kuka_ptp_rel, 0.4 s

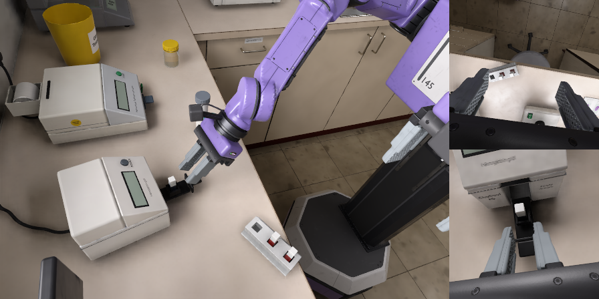R joints 113 -2 36 60 -62 -34 -121, 736 -26 66, 63 12 -77, 19 -98 0, 28. L joints 151 36 46 93 -10 -109 73, 486 215 287, 0 0 -100, 0 100 0, 94. Torso joints 756. Camera 815 313 573, -26 -58 -77, -95 30 9

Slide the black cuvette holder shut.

R: PTP_REL {A1 3.54, A2 -0.41, A3 -3.73, A4 6.86, A5 -3.42, A6 4.24, A7 5.76}
R: GRIP(43.5)
